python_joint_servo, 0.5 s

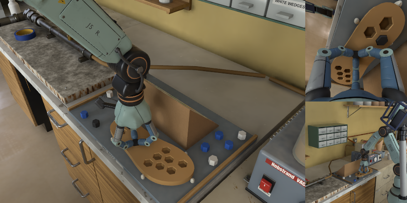R joints 17 18 117 3 37 -6, 389 -129 27, 0 -1 -100, 97 -25 0, 14, tips 0 -16 132, 12 7 132, -14 7 132. Torso joints 271. Base. Camera 17 -454 554, 64 46 -62, 57 -82 -2
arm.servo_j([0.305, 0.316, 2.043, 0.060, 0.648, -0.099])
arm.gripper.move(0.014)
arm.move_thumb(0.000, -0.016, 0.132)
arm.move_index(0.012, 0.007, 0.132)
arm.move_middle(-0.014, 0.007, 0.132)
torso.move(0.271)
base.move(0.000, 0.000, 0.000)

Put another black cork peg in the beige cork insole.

arm.servo_j([0.307, 0.308, 2.042, 0.062, 0.659, -0.100])
arm.gripper.move(0.000)
arm.move_thumb(0.000, -0.012, 0.131)
arm.move_index(0.008, 0.004, 0.129)
arm.move_middle(-0.008, 0.003, 0.129)
